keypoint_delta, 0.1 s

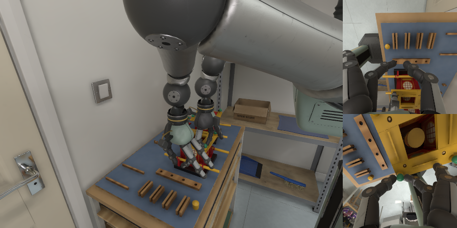R 115 386 601, 2 100 3, 72 -3 70, 16, tips 0 -17 145, 23 79 145, 0 17 147, -23 86 142. L 9 368 472, 0 100 0, -82 0 58, 14, tips 0 17 145, 23 -99 133, 0 -15 146, -23 -103 129. Base. Camera 556, -2 39 92, 100 5 0

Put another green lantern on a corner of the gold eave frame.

R500500500497500497503500503t500498500i500500500m500501499r500502499 L500500500497500503504500498t500500500i500497497m500500500r500501500 B500500500
